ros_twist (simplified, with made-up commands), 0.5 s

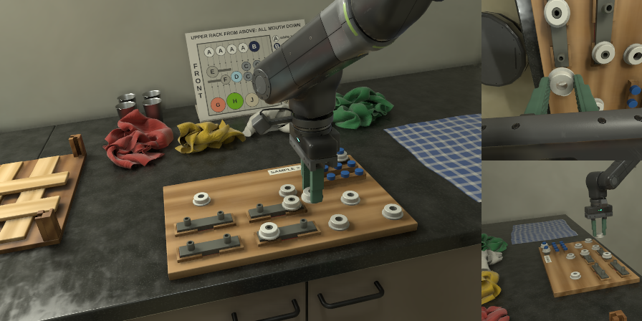R 519 237 970, 0 -1 -100, 97 23 0, 32. Base. Camera -99 319 1375, 88 6 -48, 3 -100 -8

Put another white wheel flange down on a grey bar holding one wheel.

twist: {linear: {x: -0.002, y: 0.013, z: 0.000}, angular: {x: 0.00, y: -0.01, z: 0.00}}
gripper: {position: 0.022}
cmd_vel: {linear: {x: 0.000, y: 0.000}, angular: {z: 0.000}}
